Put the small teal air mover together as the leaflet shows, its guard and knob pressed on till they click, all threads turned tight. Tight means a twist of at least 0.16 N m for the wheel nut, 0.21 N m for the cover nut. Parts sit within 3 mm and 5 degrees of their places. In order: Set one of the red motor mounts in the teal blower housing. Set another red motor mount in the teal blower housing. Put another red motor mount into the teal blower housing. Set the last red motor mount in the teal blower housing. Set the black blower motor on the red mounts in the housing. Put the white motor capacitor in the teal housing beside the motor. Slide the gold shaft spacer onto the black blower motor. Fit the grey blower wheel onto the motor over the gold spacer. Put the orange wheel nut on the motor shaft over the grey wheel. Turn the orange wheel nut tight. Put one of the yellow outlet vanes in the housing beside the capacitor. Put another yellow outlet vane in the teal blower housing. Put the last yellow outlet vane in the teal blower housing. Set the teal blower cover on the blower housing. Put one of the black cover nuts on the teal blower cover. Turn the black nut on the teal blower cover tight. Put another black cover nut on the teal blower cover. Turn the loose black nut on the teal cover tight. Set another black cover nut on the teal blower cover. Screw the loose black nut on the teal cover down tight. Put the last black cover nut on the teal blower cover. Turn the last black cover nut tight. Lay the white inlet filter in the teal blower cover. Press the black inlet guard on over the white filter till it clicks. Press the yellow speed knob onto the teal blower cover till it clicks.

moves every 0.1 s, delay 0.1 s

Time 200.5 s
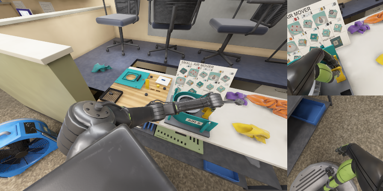C547 R562732200467569564583553485096t515488623i521606624m504606625r487607622l472604602e522622156 L612636349533594490467502406002t515462624i523446625m506445625r490457556l478458551e512602320 E550547

L499502500
L499502500
hold
L499499500
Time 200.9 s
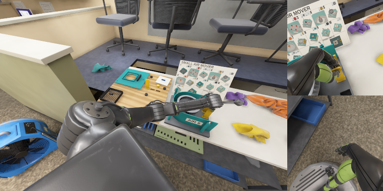C547 R562732200467569564583553485096t515488623i521606624m504606625r487607622l472604602e522622156 L612637349533594490467502406002t515462624i523446625m506445625r490457556l478458551e512602320 E550547

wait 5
Li499505498
Lt500496499i500502499m500502499
Lt500501500i500499500m500499500
Lt500503500i500497500m500497500
Lt500504500i500495500m500495500
Lt500507500i500491500m500492500r500501502l500501501
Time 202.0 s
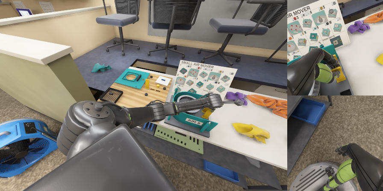C547 R562732200467569564583553485096t515488623i521606624m504606625r487607622l472604602e522622156 L612637349533594490467502406005t515464624i524444625m506444625r490457556l478458551e512602320 E550547

Lt500505500i500493500m500494500r500502506l501502505
Li500496500r500501504l500502503
Lr500503504l501502505
L498492500r500502504l500500503
